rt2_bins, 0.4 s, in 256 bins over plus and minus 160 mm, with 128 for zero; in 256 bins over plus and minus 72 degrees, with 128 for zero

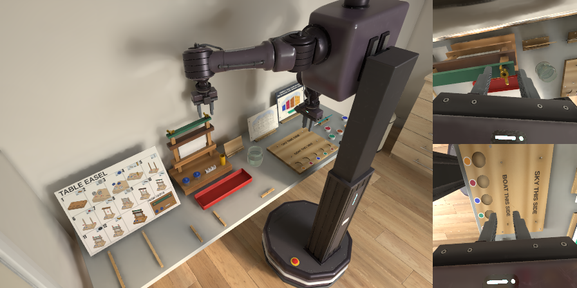R 193 -73 932, 0 -2 -100, 100 0 0, 28. L 456 351 1066, 1 0 -100, -25 -97 -1, 46. Base. Camera -463 873 1797, 64 -39 -66, -57 -82 -7

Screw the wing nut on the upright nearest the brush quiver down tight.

0 128 128 128 128 128 128 191 128 129 128 128 128 91 255 128 128 128
